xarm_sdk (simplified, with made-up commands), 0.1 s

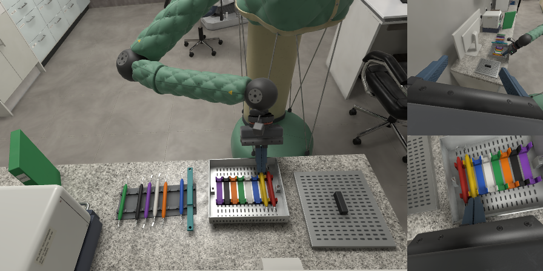R 595 -417 31, 54 -17 -82, -30 -95 0, 0. L 809 67 444, 10 -92 -37, -95 2 -31, 110. Base. Camera 955 -644 643, -65 13 -75, 28 96 -8
right.set_servo_cartesian([594.8, -417.0, 30.7, 179.8, -34.7, -17.2])
right.set_gripper_position(4)
left.set_servo_cartesian([809.4, 67.2, 444.1, -140.1, -61.1, -127.4])
left.set_gripper_position(850)
base.move(0.0, 0.0, 0.0)

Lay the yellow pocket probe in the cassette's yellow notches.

right.set_servo_cartesian([594.9, -417.1, 30.9, 179.8, -34.7, -17.2])
right.set_gripper_position(81)
left.set_servo_cartesian([809.5, 67.2, 444.1, -140.1, -61.1, -127.4])
